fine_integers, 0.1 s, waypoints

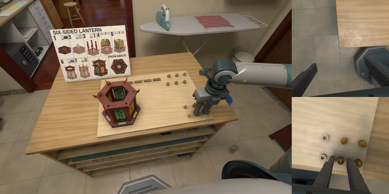R 401 -368 32, 0 0 -100, -7 -100 0, 34. L 409 442 229, 0 0 -100, 0 -100 0, 128. Base. Head -14 50. Camera 128 -19 579, 62 -16 -77, -25 -97 0
40129,-36849,3200,31349,-1176,68,3361,40897,44222,22884,31407,16,-26,12800,0,0,0,-2495,8786

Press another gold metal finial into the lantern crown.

40135,-36880,3262,31376,-1186,-12,0,40917,44281,22853,31409,17,-12,12800,9,14,8,-2492,8786
